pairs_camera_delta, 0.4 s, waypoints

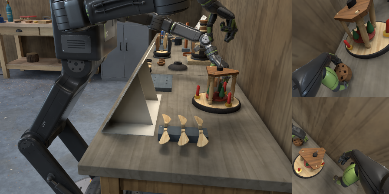R 277 -221 973, -1 93 37, 99 -4 10, 45, tips 15 17 124, 24 77 126, 6 77 125, -10 40 66, -22 40 59. L 374 -82 1350, -1 93 36, -68 -27 68, 54, tips 15 -10 124, 24 -79 125, 7 -79 125, -10 -42 58, -22 -42 52. Base. Camera 464, 1 -93 -36

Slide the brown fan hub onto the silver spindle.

R: position x=+0 y=+0 z=+0 grip=+1 thumb thumb_x=+0 thumb_y=+0 thumb_z=+0 index index_x=+0 index_y=+0 index_z=+0 middle middle_x=+0 middle_y=-1 middle_z=+0 ring ring_x=+0 ring_y=+0 ring_z=+0 little little_x=+0 little_y=+0 little_z=+0 | L: position x=-2 y=-107 z=-83 rotation rx=-0.4 ry=+7.5 rz=+3.2 grip=-15 thumb thumb_x=+1 thumb_y=-8 thumb_z=+0 index index_x=+0 index_y=+4 index_z=-1 middle middle_x=+0 middle_y=+3 middle_z=+0 ring ring_x=+0 ring_y=+0 ring_z=+0 little little_x=+0 little_y=+0 little_z=+0 | base forward=+0 left=+0 turn_left=+0.0
